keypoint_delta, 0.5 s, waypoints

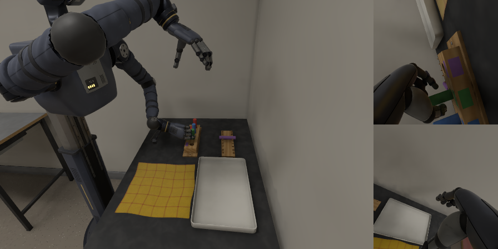R 7 161 674, 0 100 0, 95 0 -32, 96, tips 15 -12 123, 21 106 124, 4 106 125, -13 107 122, -28 104 102. L -17 611 930, 72 45 53, -60 2 80, 21, tips 16 -22 124, 16 -71 126, 6 -44 65, -10 -42 60, -21 -41 53. Camera 685, -3 50 86, 100 7 0

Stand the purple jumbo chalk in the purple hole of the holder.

R500500500 L524415484462536503483514515t499500500i499499500m500500508r500503505l501501503
